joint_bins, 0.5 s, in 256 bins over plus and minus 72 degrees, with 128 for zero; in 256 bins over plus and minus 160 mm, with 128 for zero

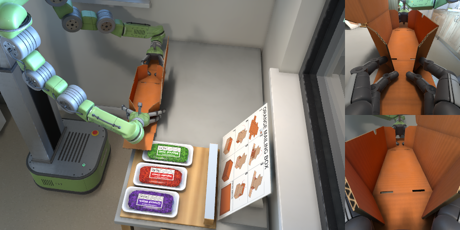R joints 19 13 39 33 111 -133 37, 551 -136 824, 0 90 -44, 100 0 0, 126, tips 19 -100 127, 18 100 130, -18 78 144, -18 -77 144. L joints 23 15 49 10 111 -129 23, 542 157 815, 4 -94 -34, -100 -4 0, 66, tips 18 42 147, 18 -40 147, -18 -16 145, -18 16 144. Torso joints 645. Base. Camera 825 -1263 2104, -8 66 -75, 99 13 1

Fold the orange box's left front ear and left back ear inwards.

128 128 128 128 128 128 128 255 128 128 128 128 128 128 128 127 128 128 128 128 128 127 130 128 128 128 129 90 128 127 128 128 129 128 128 128 128 128 128 129 128 128 128 128
